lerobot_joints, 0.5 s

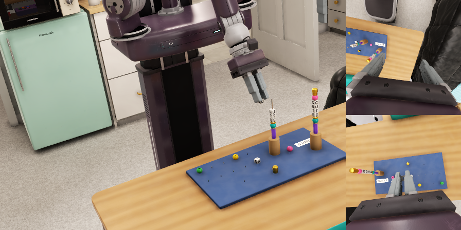R joints -42 29 34 104 -122 22 -22, 424 37 211, 52 3 -85, 6 -100 0, 13. L joints 32 8 21 110 0 41 -32, 344 364 350, 0 0 -100, 0 100 0, 94. Torso joints 785. Base. Camera 1473 -590 778, -85 30 -43, 39 91 -15
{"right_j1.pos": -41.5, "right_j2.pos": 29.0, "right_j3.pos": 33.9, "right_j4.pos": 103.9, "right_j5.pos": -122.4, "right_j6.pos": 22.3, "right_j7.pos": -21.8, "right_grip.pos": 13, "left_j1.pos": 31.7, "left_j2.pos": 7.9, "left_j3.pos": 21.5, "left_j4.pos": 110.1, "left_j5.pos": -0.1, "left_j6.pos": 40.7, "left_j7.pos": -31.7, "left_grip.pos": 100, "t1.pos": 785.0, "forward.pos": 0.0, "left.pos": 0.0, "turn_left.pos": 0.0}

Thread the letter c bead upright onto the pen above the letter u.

{"right_j1.pos": -48.3, "right_j2.pos": 34.2, "right_j3.pos": 27.6, "right_j4.pos": 102.9, "right_j5.pos": -110.0, "right_j6.pos": 22.9, "right_j7.pos": -28.2, "right_grip.pos": 8, "left_j1.pos": 31.6, "left_j2.pos": 7.8, "left_j3.pos": 21.5, "left_j4.pos": 110.2, "left_j5.pos": -0.1, "left_j6.pos": 40.6, "left_j7.pos": -31.5, "left_grip.pos": 100, "t1.pos": 784.9, "forward.pos": 0.0, "left.pos": 0.0, "turn_left.pos": 0.0}
